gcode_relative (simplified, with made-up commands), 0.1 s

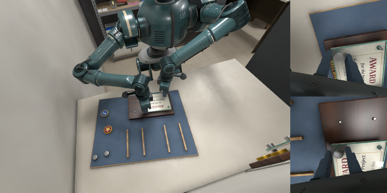R 389 -240 67, 0 1 -100, -100 5 0, 30. L 325 -97 68, 0 0 -100, 83 -56 0, 30. Base. Camera 757 -296 685, -58 10 -81, 28 96 -8

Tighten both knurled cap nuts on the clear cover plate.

T1 G91 G1 X0.0 Y0.0 Z0.0 A-0.2 B-0.1 C11.9 S35.8
T2 G91 G1 X0.0 Y0.0 Z0.0 A0.0 B0.0 C0.2 S2.2
